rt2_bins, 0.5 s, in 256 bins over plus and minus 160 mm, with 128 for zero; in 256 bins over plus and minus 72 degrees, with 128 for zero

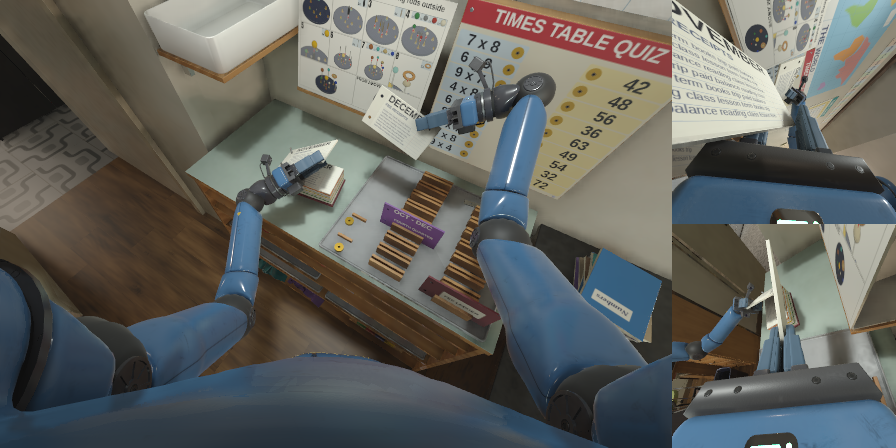R 686 -157 293, 14 86 -49, 85 -36 -38, 8. L 628 95 205, 44 -83 35, -49 10 87, 36. Base. Camera 102 7 745, 52 4 -85, 8 -100 0

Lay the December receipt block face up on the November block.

0 124 178 157 149 143 132 255 175 85 197 128 90 112 173 128 128 128
